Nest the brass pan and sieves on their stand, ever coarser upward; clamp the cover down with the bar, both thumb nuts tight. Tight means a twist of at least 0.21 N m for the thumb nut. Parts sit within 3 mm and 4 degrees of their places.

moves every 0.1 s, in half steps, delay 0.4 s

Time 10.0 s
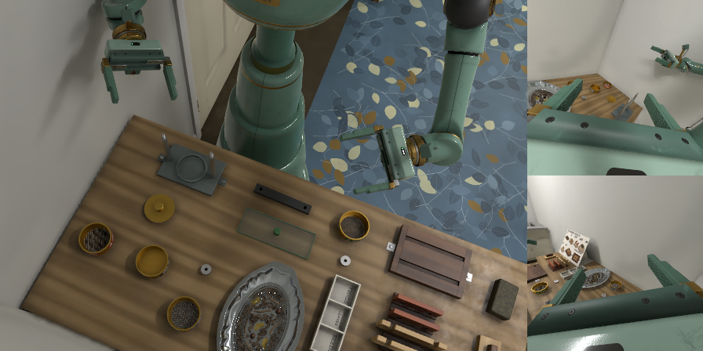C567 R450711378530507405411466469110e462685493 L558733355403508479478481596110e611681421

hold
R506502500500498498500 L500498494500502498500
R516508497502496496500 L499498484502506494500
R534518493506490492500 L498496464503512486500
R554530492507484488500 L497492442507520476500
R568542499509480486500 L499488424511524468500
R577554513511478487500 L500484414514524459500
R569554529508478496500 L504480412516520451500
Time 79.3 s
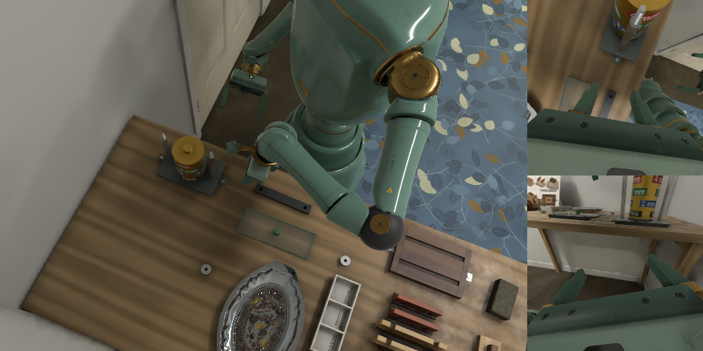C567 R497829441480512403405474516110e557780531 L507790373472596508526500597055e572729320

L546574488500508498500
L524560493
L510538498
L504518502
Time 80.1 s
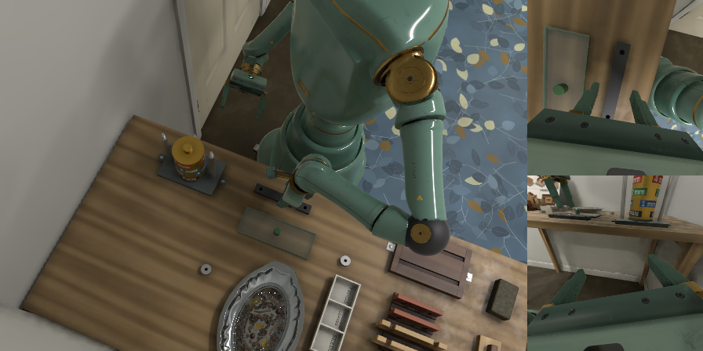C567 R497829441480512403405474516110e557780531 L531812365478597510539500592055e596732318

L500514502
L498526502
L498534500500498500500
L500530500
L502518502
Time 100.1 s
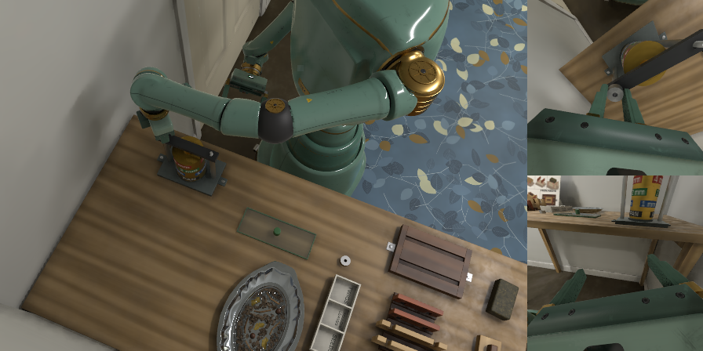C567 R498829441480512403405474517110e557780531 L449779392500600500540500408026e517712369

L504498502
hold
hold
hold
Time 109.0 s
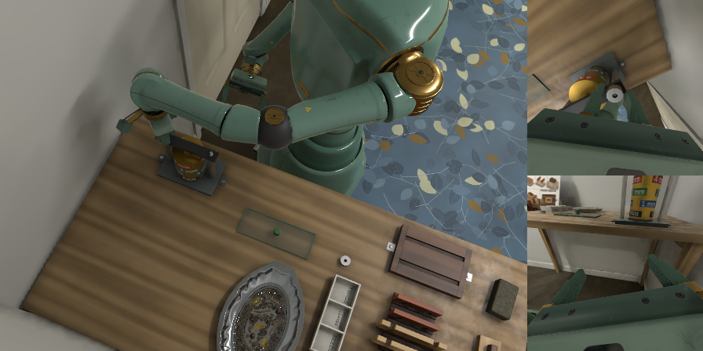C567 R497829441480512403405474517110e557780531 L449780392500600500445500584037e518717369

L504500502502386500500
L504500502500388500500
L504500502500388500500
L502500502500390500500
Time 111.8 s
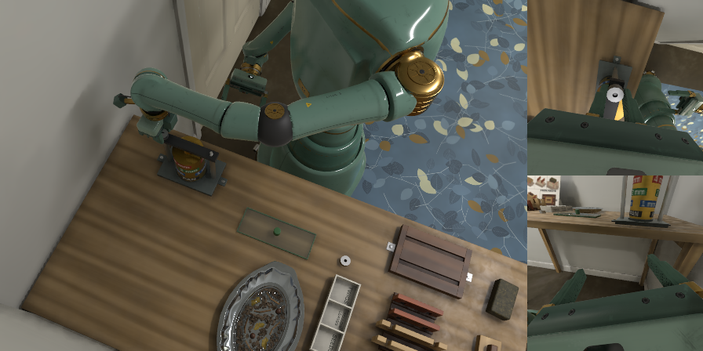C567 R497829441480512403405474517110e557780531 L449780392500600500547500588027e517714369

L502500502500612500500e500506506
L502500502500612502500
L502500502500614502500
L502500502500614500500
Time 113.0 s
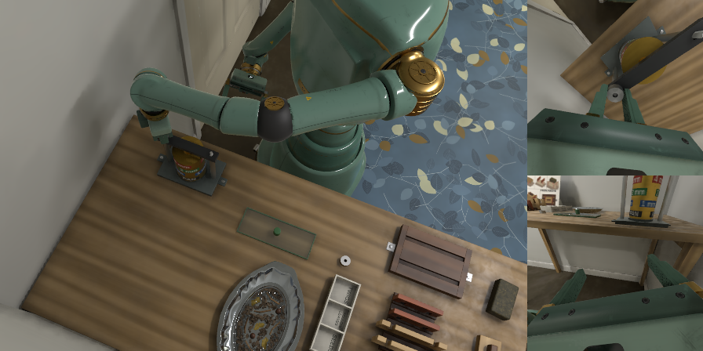C567 R497829441480512403405474517110e557780531 L449780392500600500528500404027e517711370

L502498502500406500500
L504500502502386500500
L506500500502386502500
L506500498500388500500
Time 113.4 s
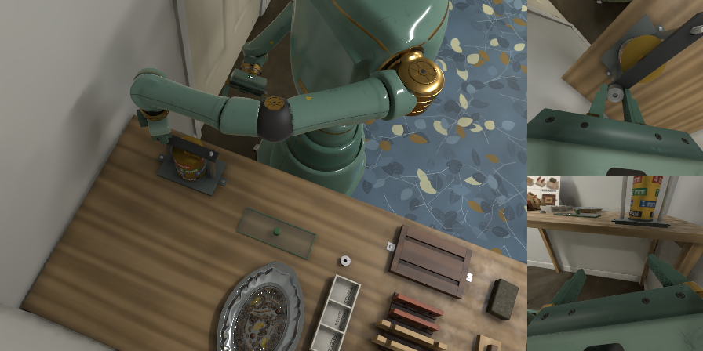C567 R497829441480512403405474517110e557780531 L449780392500600500526500404027e517711370

L504500500500388500500
L502500502500386500500
L502498502500386500500e502516504
L504498502500388500500
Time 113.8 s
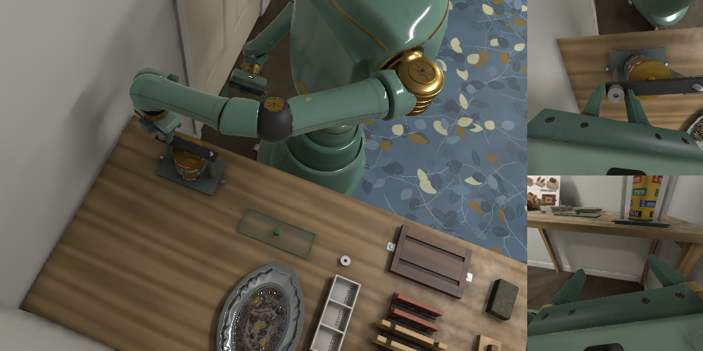C567 R497829441480512403405474517110e557780531 L449780392500600500585500447037e517712369

L504500500500388502500
L504500500500386502500
L504500500502386500500
L504498502502388500500
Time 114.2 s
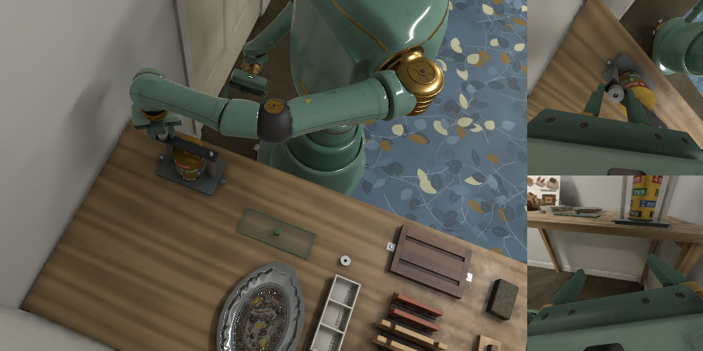C567 R497829441480512403405474517110e557780531 L449780392500600500596500527037e517713369

L504500502500388500500
L504500500500386500500
L504500500500386500500
L502498500500388500500
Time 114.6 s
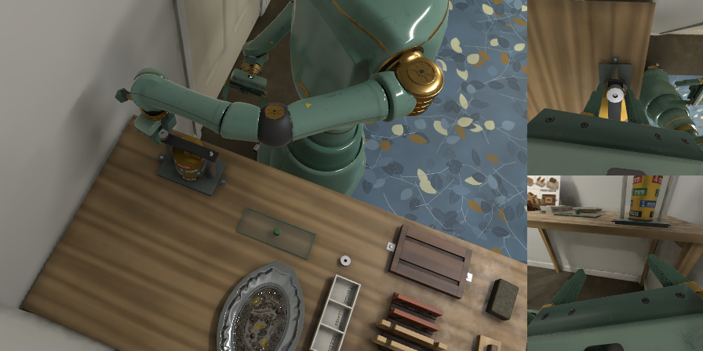C567 R497829441480512403405474517110e557780531 L449780392500600500545500590037e517715369

L502498502500388500500
L504500502500386500500e500518506
L504500502500386500500
L504500500502388500500
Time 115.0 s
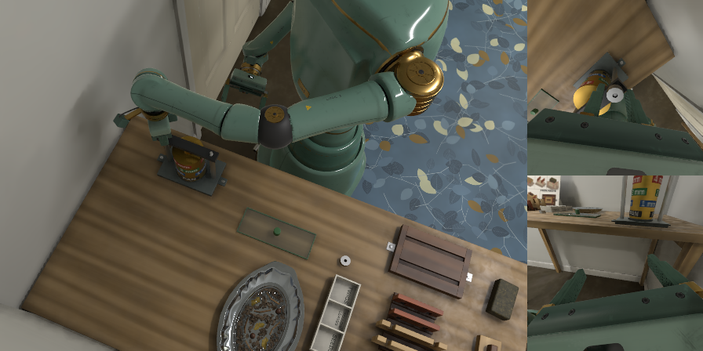C567 R497829441480512403405474517110e557780531 L449780392500600500464500593037e518716368

L504498500502388500500
L504500500500386500500
L504500502500386500500
L504500502500388500500
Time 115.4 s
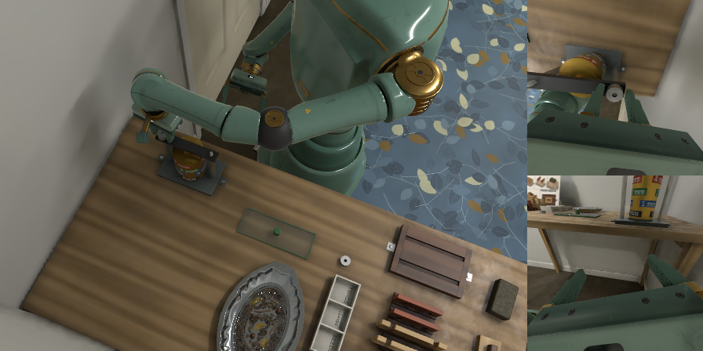C567 R497829441480512403405474517110e557780531 L449780392500600500407500536037e518719369

L504498502500392500500
L504498502500408500500
L504500502502434500488
L502500500500486500500
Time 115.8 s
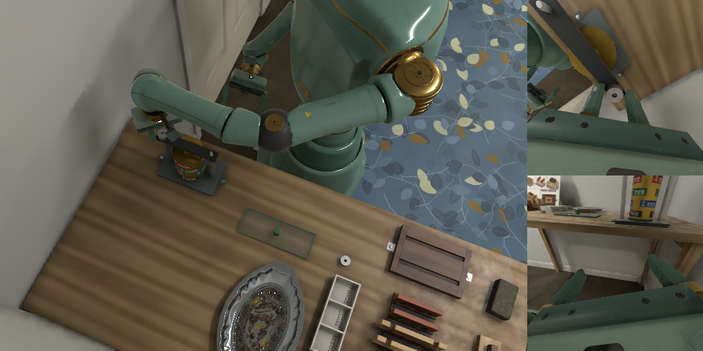C567 R497829441480512403405474517110e557780531 L449780392500600500411500455037e518721368

L502500500500540500500
L504498500500580500500
L504498500500602500500e498496506
L504498500498612500497
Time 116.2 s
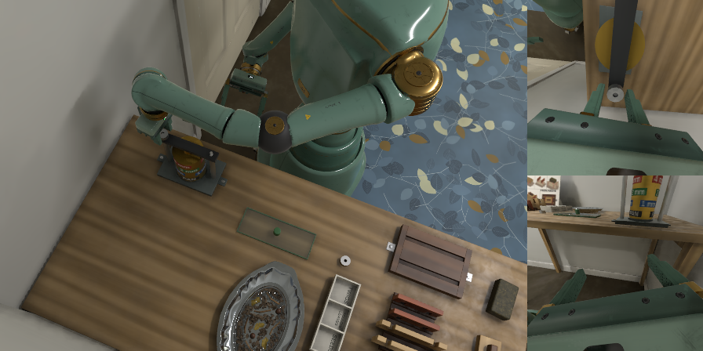C567 R497829441480512403405474517110e557780531 L449780392500600500457500409034e518723369

L504498500498614502497
L502500500500614502497
L502500500500612500500
L502500500498612500497
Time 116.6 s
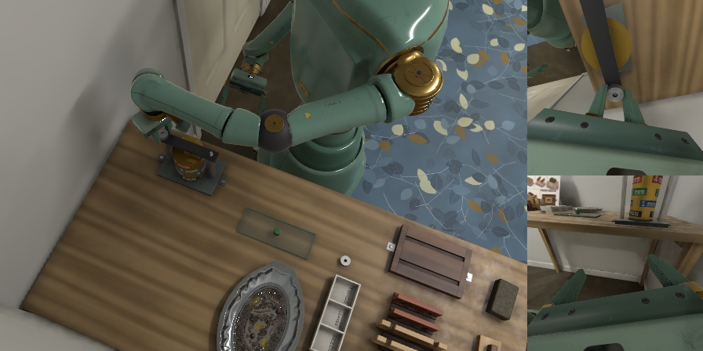C567 R497829441480512403405474517110e557780531 L449780392500600500420500440027e518722369

L502500500498614502497
L502500500498614502500
L502500500498612502500
L502500500498614502500
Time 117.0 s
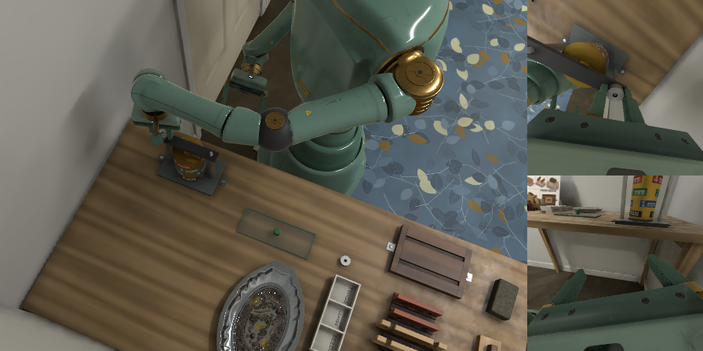C567 R498829441480512403405474517110e557780531 L449780392500600501402500519027e518719369

L502500500500614500500
L502500500500614500500
L502500500498612502500
L500500502498612502500
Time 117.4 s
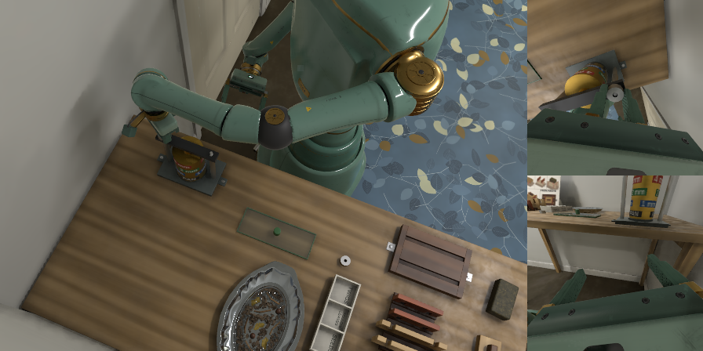C567 R497829441480512403405474517110e557780531 L449780392500600500447500585027e518717368

L502500502498614500500
L502500502500614500500
L502500502500614500500
L502500502500614502500
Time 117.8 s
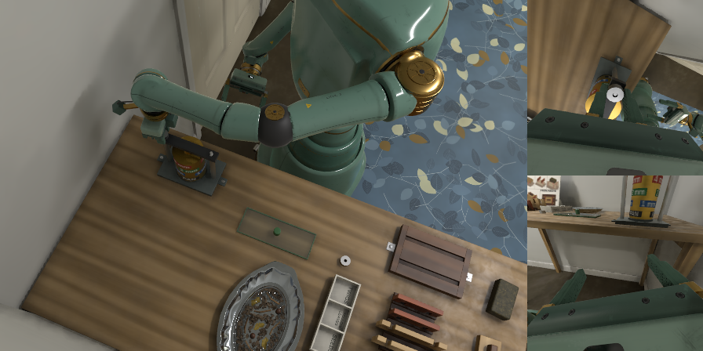C567 R497829441480512403405474517110e557780531 L449780392500600500528500596027e517715369

L502500502498612502500e496504506
L502500502498612500500
L502500502500614500500
L502500502500614500500
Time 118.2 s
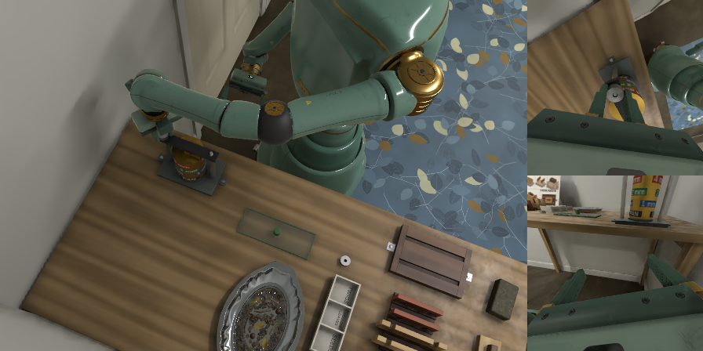C567 R497829441480512403405474517110e557780531 L449780392500600500590500544027e517713369

L502500502500614502500
L502500502500614502500
L502500502498606500500
L504500502498566500500
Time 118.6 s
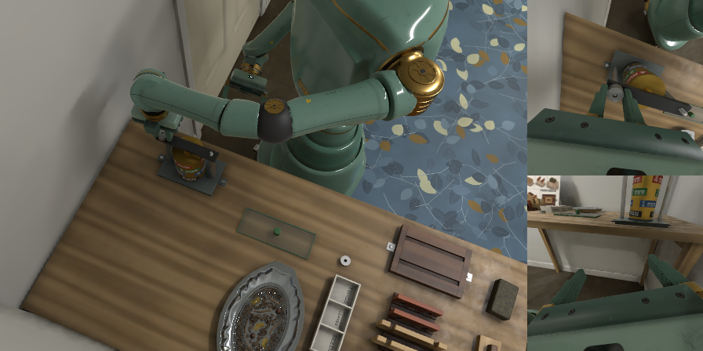C567 R497829441480512403405474517110e557780531 L449780392500600500593500463027e517712369

L504498502500524500500
hold
hold
hold
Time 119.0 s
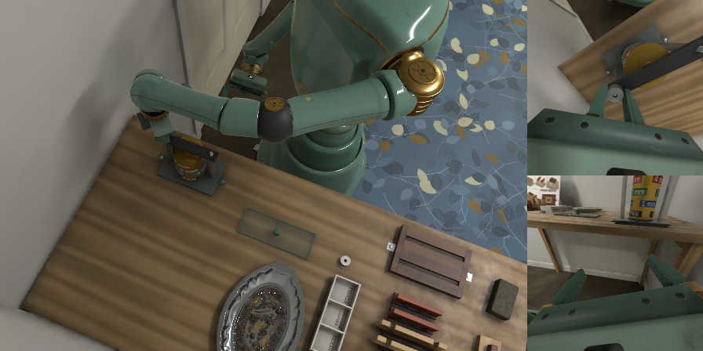C567 R497829441480512403405474517110e557780531 L449780392500600500537500407027e517711370

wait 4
L504498502500454500510
L504498502500408500500
L504498502500388502500
L504498500500388502500
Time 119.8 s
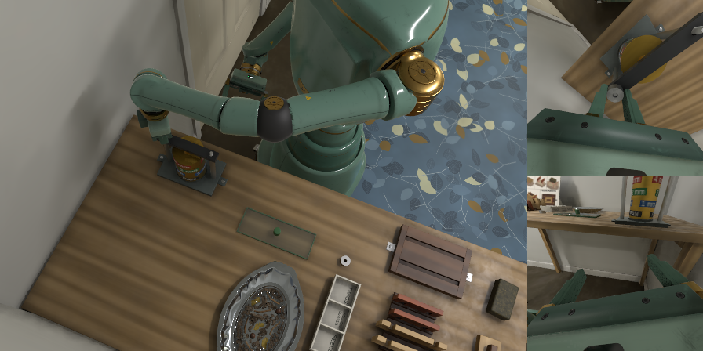C567 R497829441480512403405474517110e557780531 L449780392500600500527500404027e517711370

L504498500502386500500
L504500502502386500500e498518504
L504500502500386500500
L504500500500388500500
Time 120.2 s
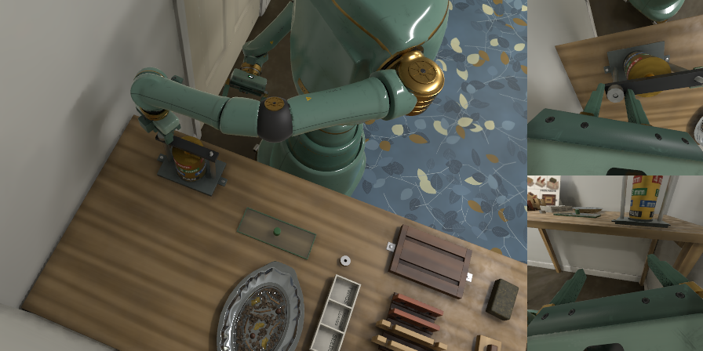C567 R497829441480512403405474517110e557780531 L449780393500600500579500438037e517711370

L504500500500388500500
L504500500500386500500
L502500500500386502500
L504500502500388502500
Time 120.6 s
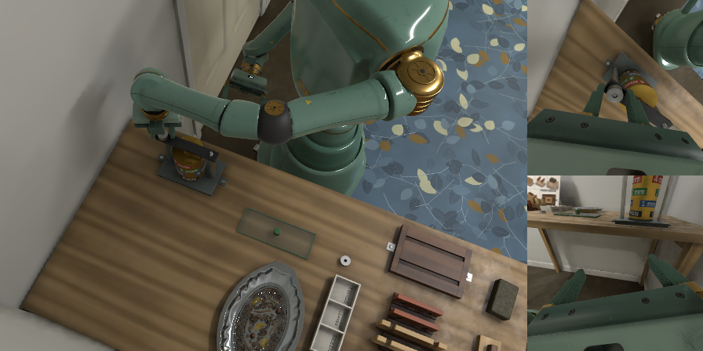C567 R497829441480512403405474517110e557780531 L449780393500600500599500517037e517713369

L504498502502388500500
L504498500502386500500
L502500500500386500500
L504500500500388500500
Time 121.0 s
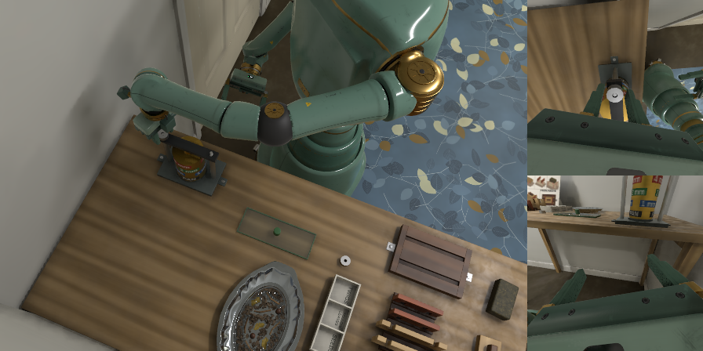C567 R497829441480512403405474517110e557780531 L449780392500600500554500584037e517714369

L504498502500388500500e498518506
L504498502500386500500
L504500502500386500500
L504500500500388500500
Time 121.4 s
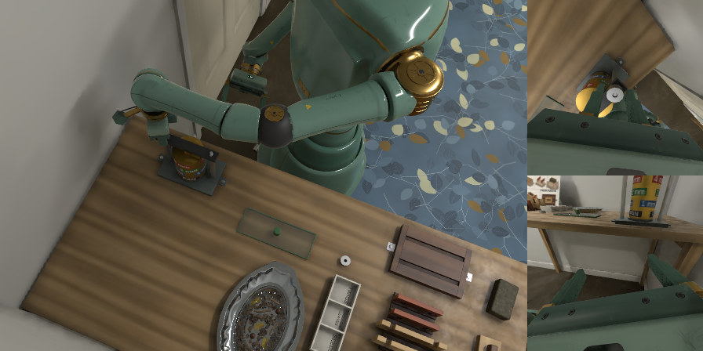C567 R497829441480512403405474517110e557780531 L449780392500600500474500597037e518716369

L504500500500388500500
L504500502502386500500
L504500502502386500500
L502498500500388500500
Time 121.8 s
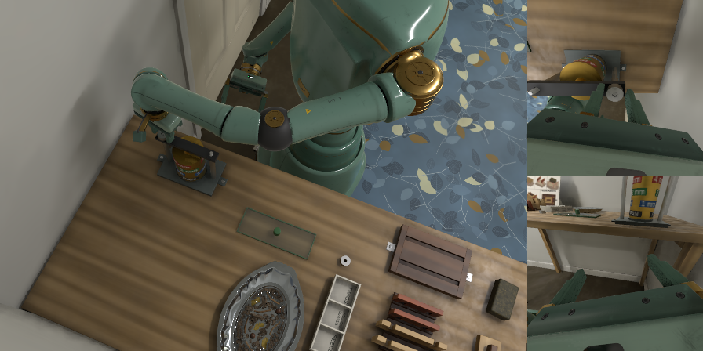C567 R497829441480512403405474517110e557780531 L449780392500600500411500546037e518718368

L502498500500388500500
L504500502500390500500
L504500502500408500500
L504500502500436500487
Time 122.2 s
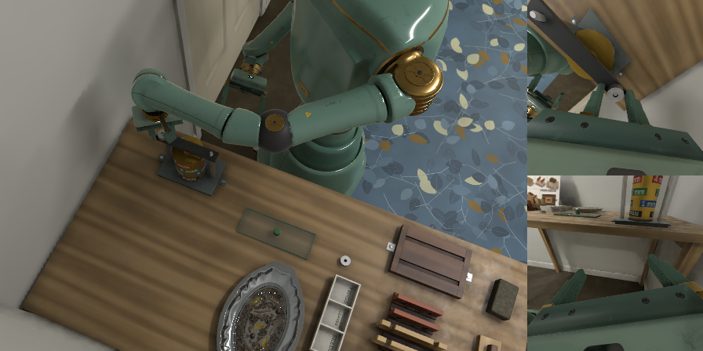C567 R497829441480512403405474517110e557780531 L449780392500600500406500465037e518721368

L504498500500486500500
L504498500500538500500
L502498500500580500500
L502500502500602500500
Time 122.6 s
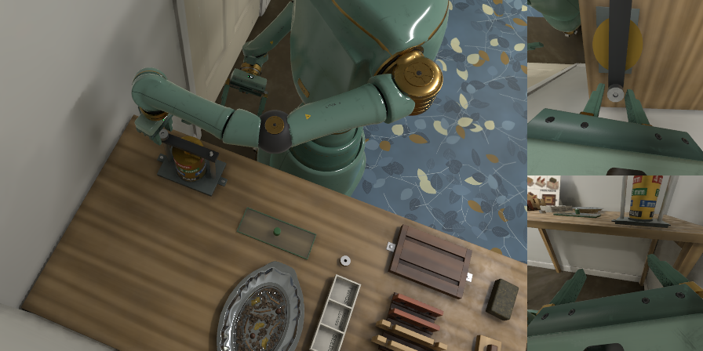C567 R497829441480512403405474517110e557780531 L449780392500600500453500412037e518722369

L504500502500612500500
L504500502500614502500e498500502
L504500502498612502500
L504500502498612500500
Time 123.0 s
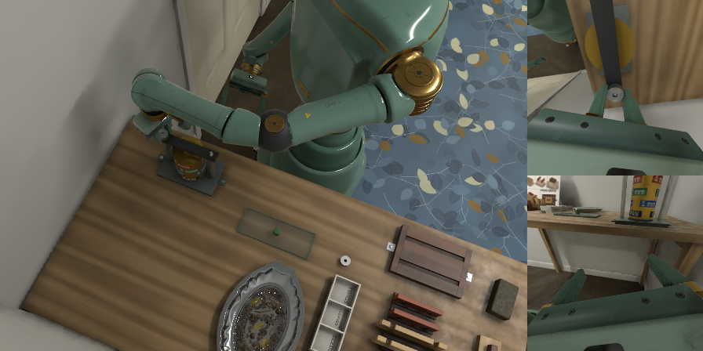C567 R497829441480512403405474517110e557780531 L449780392500600500426500432027e518722369

L504500502498614500500
L504500502500614500500
L504500502500614500500
L502500502500614502490
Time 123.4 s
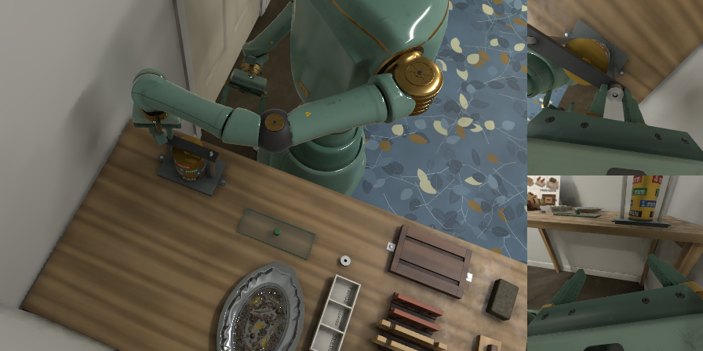C567 R497829441480512403405474517110e557780531 L449780392500600500400500508027e518720368

L502500502500614502490
L502500502498614500490
L502500502498612500500
L502500502498612502500
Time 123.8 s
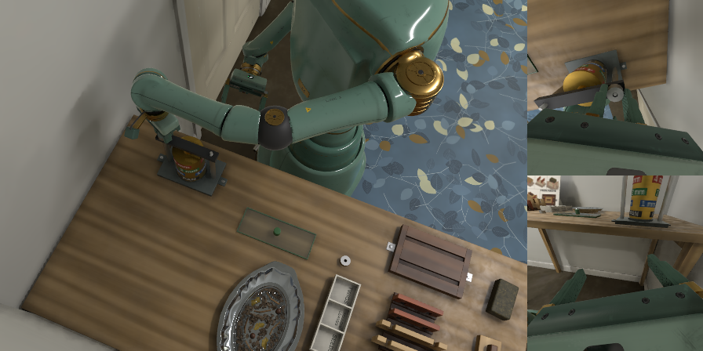C567 R497829441480512403405474517110e557780531 L449780392500600500439500580027e518718369

L502500502500614502500
L502500502500614500500
L502500502498614500500
L502500502498614500500
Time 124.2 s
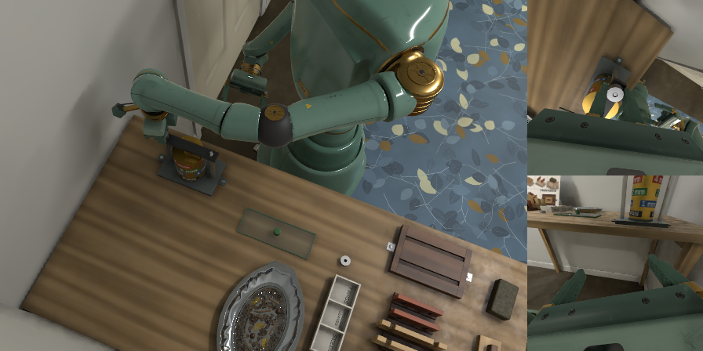C567 R497829441480512403405474516110e557780531 L449780392500600500518500598026e517715369

L502500502498614502500
L502500502500614502500
L504500502500612502500
L504500502500612502500
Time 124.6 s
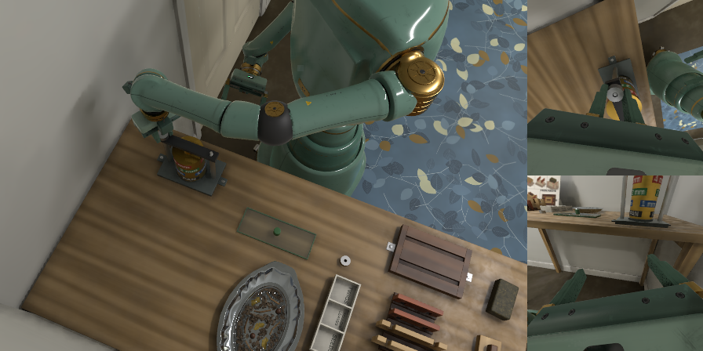C567 R497829441480512403405474517110e557780531 L449780392500600500585500552026e517713369

L504500504498614502500
L504500502498614502500
L504500502500616500500
L502500500500610500500
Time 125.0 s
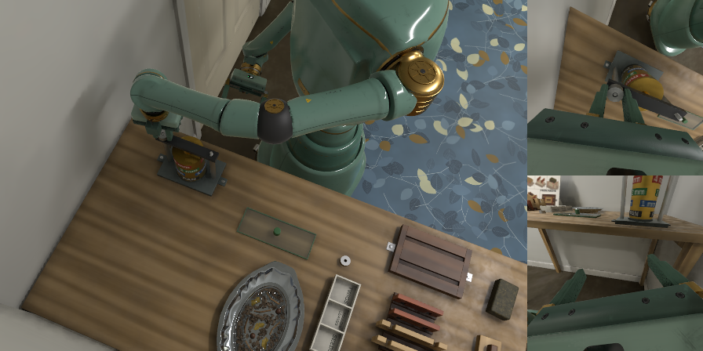C567 R497829441480512403405474517110e557780531 L449780392500600500596500473026e517712369

L502500500500572500500
hold
hold
hold
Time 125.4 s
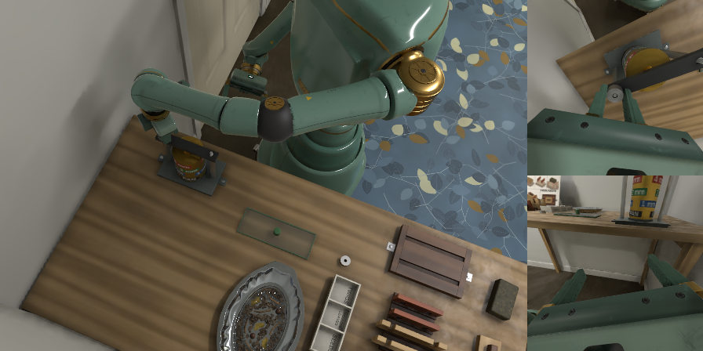C567 R497829441480512403405474517110e557780531 L449780392500600500546500411027e517711369

L504500502500502502518
hold
hold
hold
hold
